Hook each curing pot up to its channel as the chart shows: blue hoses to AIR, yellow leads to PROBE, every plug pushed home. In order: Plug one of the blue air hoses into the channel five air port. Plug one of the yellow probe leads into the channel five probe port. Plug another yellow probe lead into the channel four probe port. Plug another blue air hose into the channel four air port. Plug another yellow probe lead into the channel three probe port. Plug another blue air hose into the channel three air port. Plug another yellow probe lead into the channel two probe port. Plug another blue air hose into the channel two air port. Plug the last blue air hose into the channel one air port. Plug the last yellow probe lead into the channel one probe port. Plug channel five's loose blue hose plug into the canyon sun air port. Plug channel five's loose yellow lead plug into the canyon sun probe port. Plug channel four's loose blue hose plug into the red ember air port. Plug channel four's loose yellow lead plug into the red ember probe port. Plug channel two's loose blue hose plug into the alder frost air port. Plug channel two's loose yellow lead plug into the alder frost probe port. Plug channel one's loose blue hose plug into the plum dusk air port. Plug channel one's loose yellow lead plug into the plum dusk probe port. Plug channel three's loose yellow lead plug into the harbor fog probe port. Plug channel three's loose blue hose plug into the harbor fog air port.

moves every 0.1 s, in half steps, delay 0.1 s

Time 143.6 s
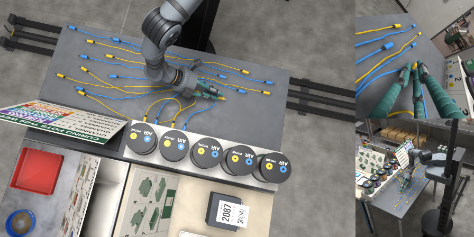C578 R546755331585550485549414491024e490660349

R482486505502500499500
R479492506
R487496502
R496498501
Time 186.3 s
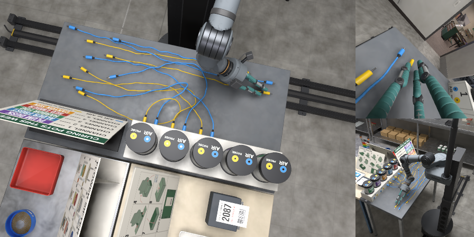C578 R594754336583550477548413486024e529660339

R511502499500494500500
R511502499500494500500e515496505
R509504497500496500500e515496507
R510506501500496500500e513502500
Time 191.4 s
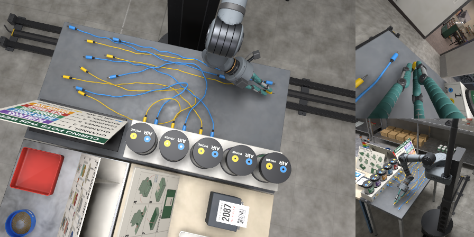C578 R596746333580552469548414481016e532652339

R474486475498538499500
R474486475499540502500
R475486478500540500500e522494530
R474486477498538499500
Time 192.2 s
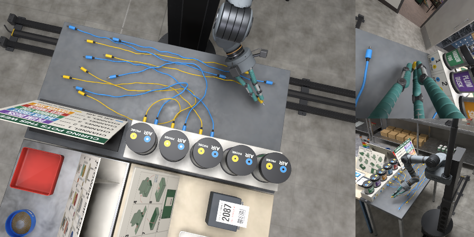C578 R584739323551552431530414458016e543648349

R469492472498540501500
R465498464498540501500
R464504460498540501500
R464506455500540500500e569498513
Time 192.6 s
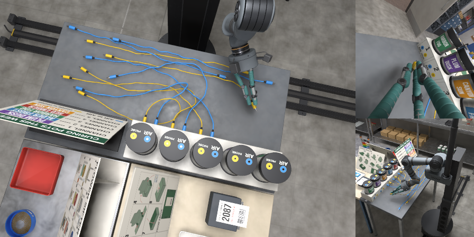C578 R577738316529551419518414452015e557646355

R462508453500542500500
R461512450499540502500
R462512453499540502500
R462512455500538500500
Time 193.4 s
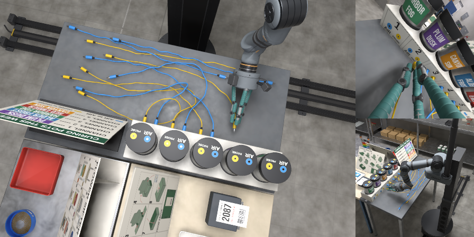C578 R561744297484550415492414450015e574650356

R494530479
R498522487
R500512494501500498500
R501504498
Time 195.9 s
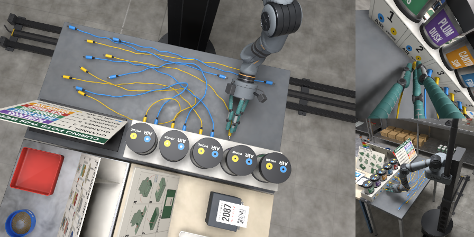C578 R560751293482550416490414451015e574655355

R498502487
R499500491
R499498491
R499498491
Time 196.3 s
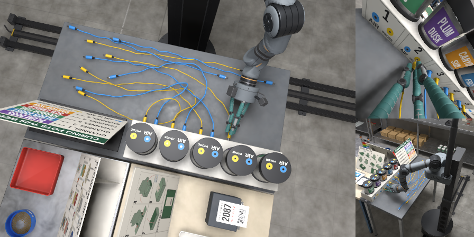C578 R559751290478550416489413451015e575655355

R499500491
R498500493
R500500494
R499500491
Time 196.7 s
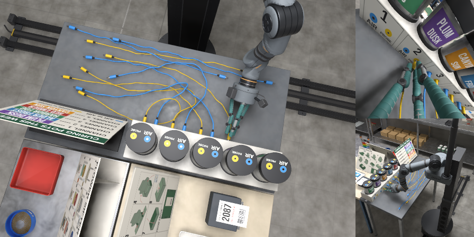C578 R559751289478550416489413451015e575655354

hold
hold
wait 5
R498498487
R496496478
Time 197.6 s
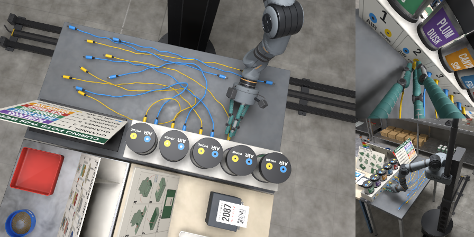C578 R559751288478550416489414451015e574655354

R495496475498500499500
R495496475
R495496475
hold
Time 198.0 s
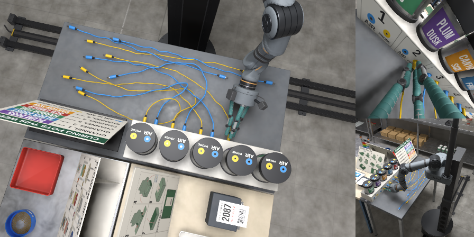C578 R559750287478551417489414450015e574654353

R496496480
R496494478
R495494475
hold
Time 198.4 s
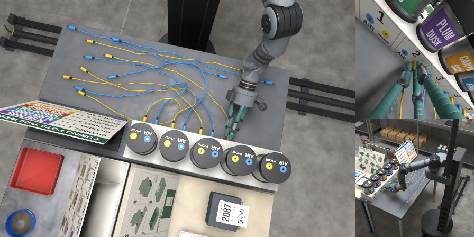C578 R559750286478552417489414450015e573654352

R496494474
hold
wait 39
R497496482
R499498491494500500512
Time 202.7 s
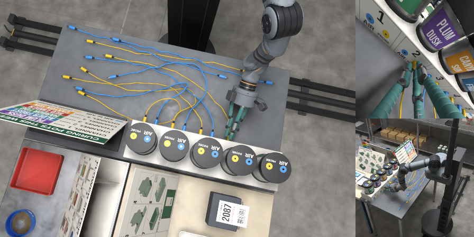C578 R559750286478552417489415449015e573654352

R500498494
R499498498496500499514
R500498508
R504490516
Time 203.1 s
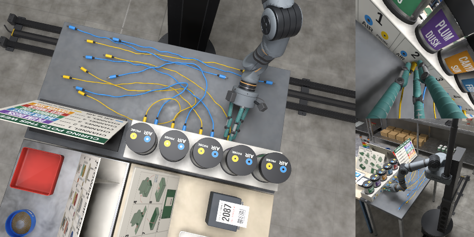C578 R558750286479550416488413451030e573654353

R507474525
R507462538499500502496
R506456548499496502500
R504458554500490500500
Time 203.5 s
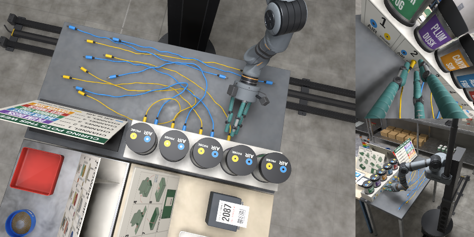C578 R560744292479550416489413451027e575647356

R499468550500480500500
R492480546500472500500
R488492545500466500500
R488500545500462500500e387522467
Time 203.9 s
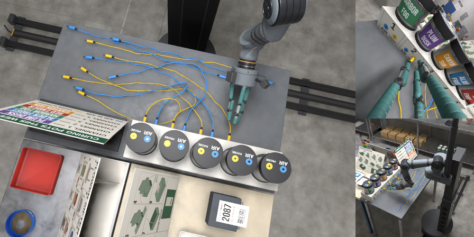C578 R559738303493550414497414450026e563643355

R490502545500462500500e367530461
R489504543501462498500
R490502545499460498500
R488496545499460498500
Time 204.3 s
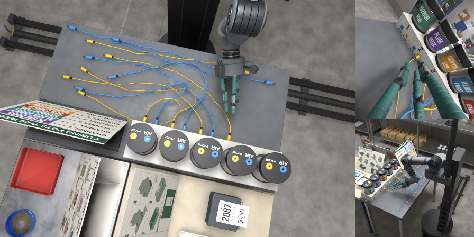C578 R557739313516551416511414450026e534649349

R488498545499460496500
R489498543499460496500
R490496545499458498500e334508556
R489498551501458498500
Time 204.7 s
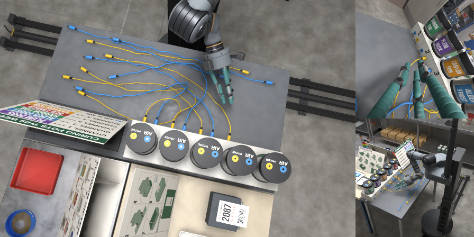C578 R554738322539550423523414455026e496655356

R483502555501458498500
R480506557501458498500
R478508558502456499500
R475510561502458501500
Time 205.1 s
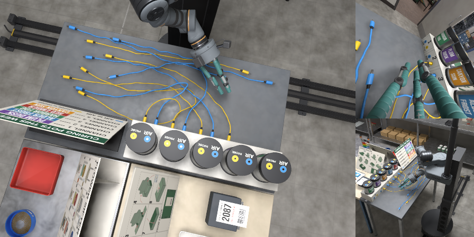C578 R551739334559549436534413465026e475653369

R475510561502458501500
R475512561502458501500e454488500
R475512561504458501500e463490491
R478514558504462501500
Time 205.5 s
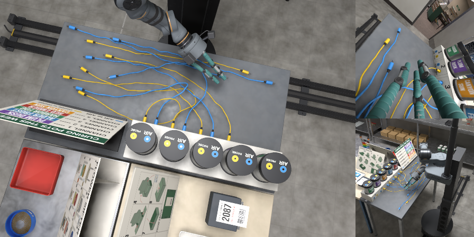C578 R545741347575550456543413476026e465651372

R483524547502468501500
R491534537502474501500
R500540521502482501500
R506544508
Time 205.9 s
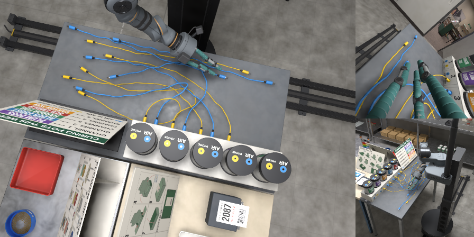C578 R543746356582550473548413485026e461656369

R508536502
R506522500
R502510499
R500504500
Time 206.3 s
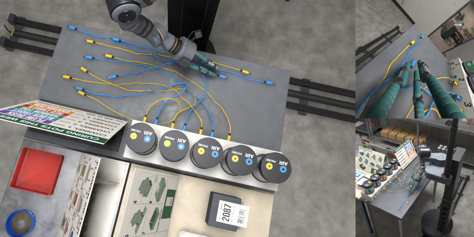C578 R544753357583550475548413485026e463661368

hold
hold
hold
R505502497
R507504496
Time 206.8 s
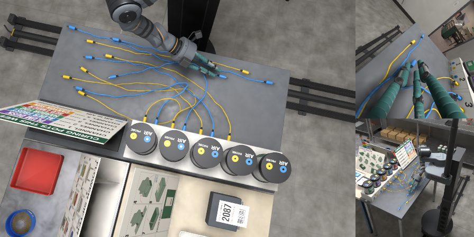C578 R544753357583550475548414485026e463661368

R509504497
R511504497
R512504495
R510504495
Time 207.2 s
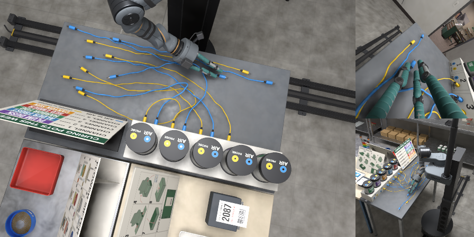C578 R546754356583550475548414485026e466662366

R509502497
R509504497
R507506498
R505508497
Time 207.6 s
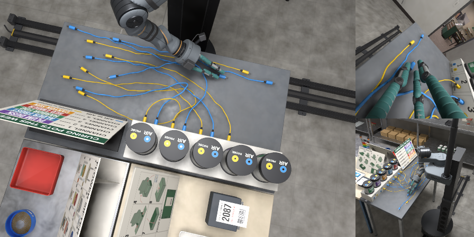C578 R549755355583550475548414485026e468663365

R502508499
R502508499
R502508499
R502510499
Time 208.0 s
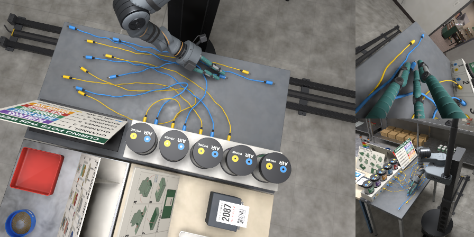C578 R549756355583550475548414485026e469665364

R502510499
R502510501e509508505
R502508501
R500500500
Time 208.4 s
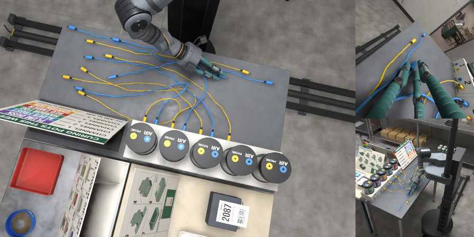C578 R550758354583550475548413486026e470666365

hold
hold
hold
hold
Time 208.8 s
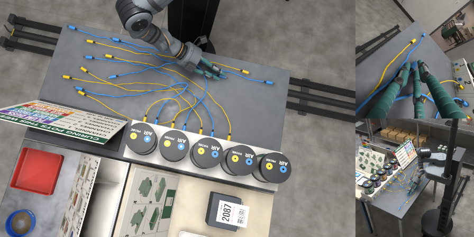C578 R550758354583550475548414485026e470666364

hold
R500502500
R500506500500500500474
R500508500
R500510500
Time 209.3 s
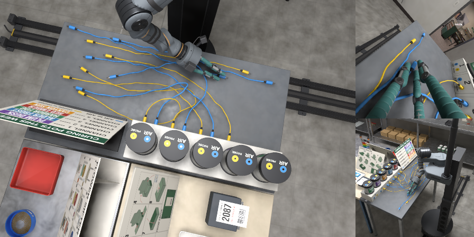C578 R550758354583550475548413486020e470666365

R501508502
hold
R501508502502500501500
hold
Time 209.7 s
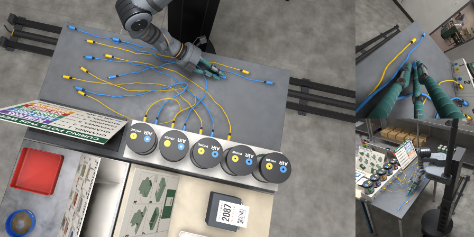C578 R549759354583549474547413486018e470667365

hold
hold
hold
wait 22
R502496501
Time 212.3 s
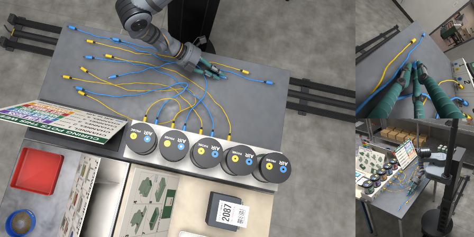C578 R549759354583549474547413486018e469667365

R502482501
R503462497502504501500
R505452491502508501500
R510452482500516500500
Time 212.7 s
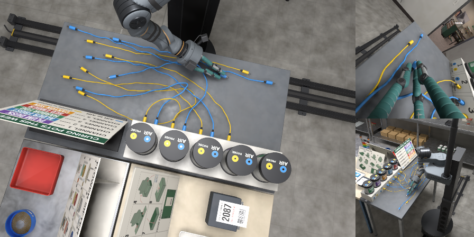C578 R550752353581551473549414483018e469660364

R514458475498522499500
R518468468498530499500
R517478464501534498500
R518484462499538498500
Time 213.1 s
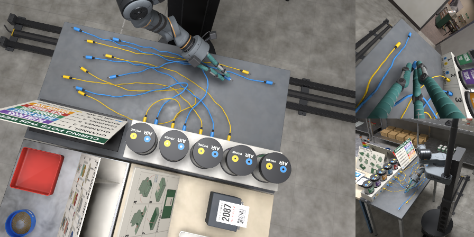C578 R553745347574552457544414473018e472655368

R518486462498538499500
R518486462498538501500
R517486464500538500500e546512500
R516486463500538500500
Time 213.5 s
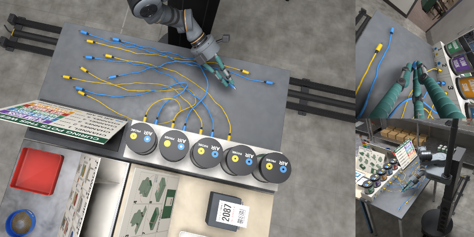C578 R557741339560551439535414463018e480657370

R516486461498538499500
R514490460498540501500
R514494460499540502500
R517498459499538502500
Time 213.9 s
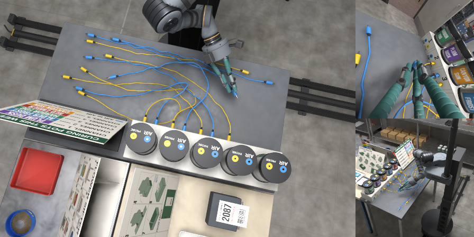C578 R560739330541553425524415453018e498661355

R522500456497536503500
R524500449494536505500
R525502439495538503500
R526504429496540501500
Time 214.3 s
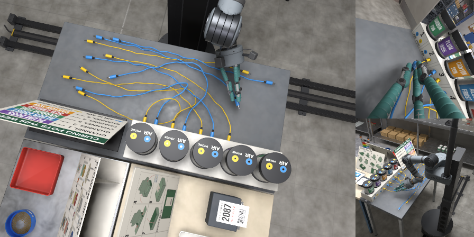C578 R565740319520552417513415449018e544652348

R527506425496542501500
R529508427498540501500
R529510432499538502500
R524516436500534500500
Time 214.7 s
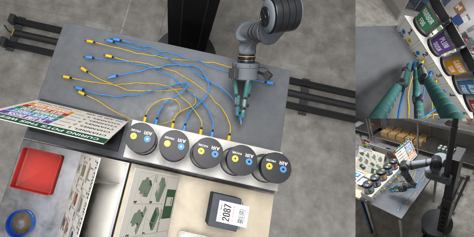C578 R570742304496550414500414450018e576647355

R520526443501528498500
R512534454501518498500
R507536462501508498500
R502530473
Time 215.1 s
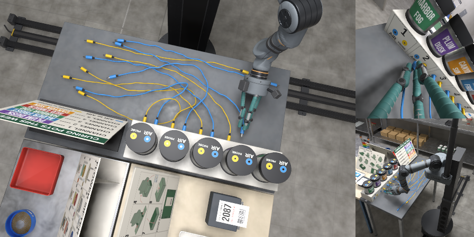C578 R572748293483550415492414450018e585652357

R501522484501500498500
R500512494
hold
hold
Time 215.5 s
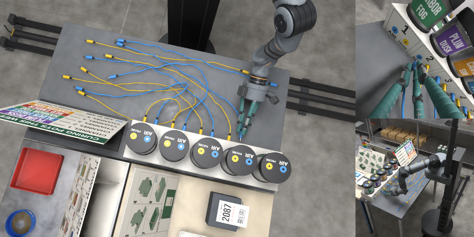C578 R572751291483551415491414450018e584655356

hold
hold
hold
hold
hold
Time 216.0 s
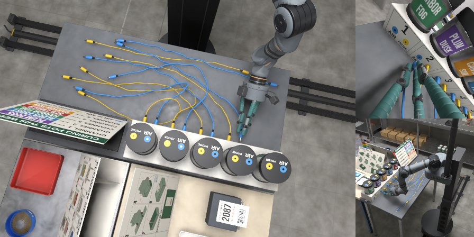C578 R572751291483551415491414450018e583655356

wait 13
R499498489
R497496482
R497496482
R497498489498500499500
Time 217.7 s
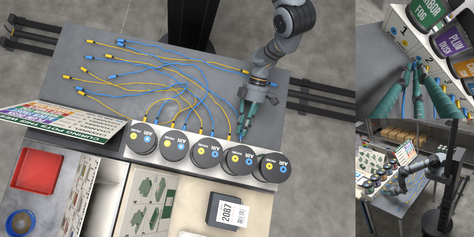C578 R571751289483551415491414450018e583655355

R499500491
R500500494
R500500494
R500500494
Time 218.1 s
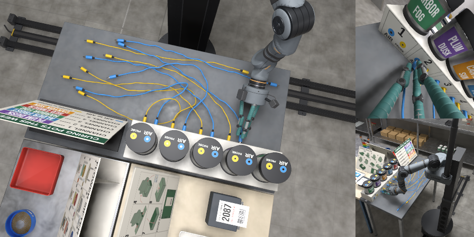C578 R571751287483550415491413451018e582655354

R500500492
R499500489
hold
hold
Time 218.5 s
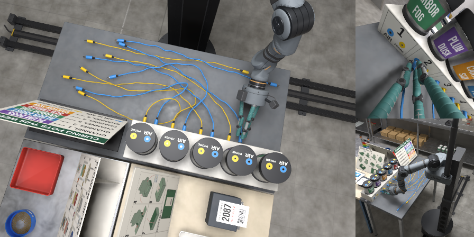C578 R571751287483550415491413451018e582655354

R500500494500500500500
hold
hold
hold
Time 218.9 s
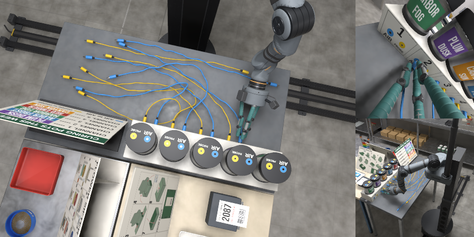C578 R571751287483550415491414450018e582655354

hold
hold
R499500489
R498498480
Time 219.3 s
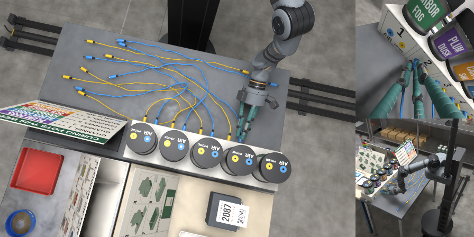C578 R571751287483550415491414450018e582655354

R496496474
R495496475
R495496475
R495496475
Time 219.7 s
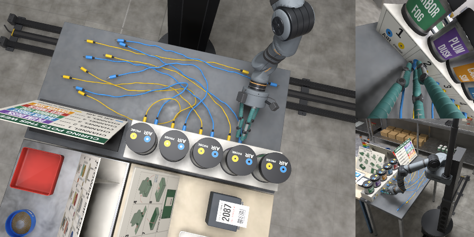C578 R570751285483552416491414449018e581654352

hold
R496496478
R496496480
R496496478
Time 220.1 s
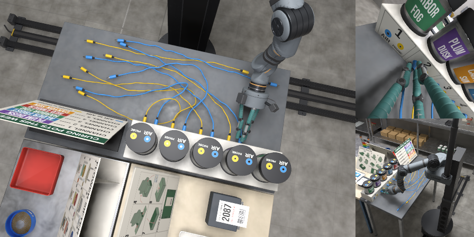C578 R570751284483552416491414449018e581654352

R495496475
R496496474
hold
hold
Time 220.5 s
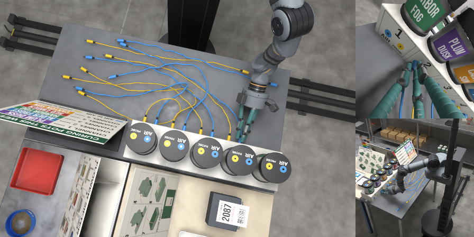C578 R570751284483552416491415449018e581654352

hold
hold
hold
hold
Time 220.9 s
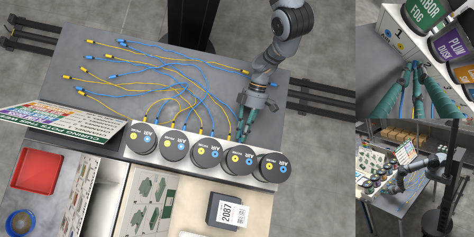C578 R570751284483552416491415449018e581654352

hold
hold
hold
hold
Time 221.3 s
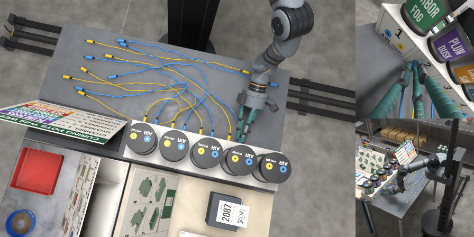C578 R570751284483552416491415449018e581654352

hold
hold
hold
hold
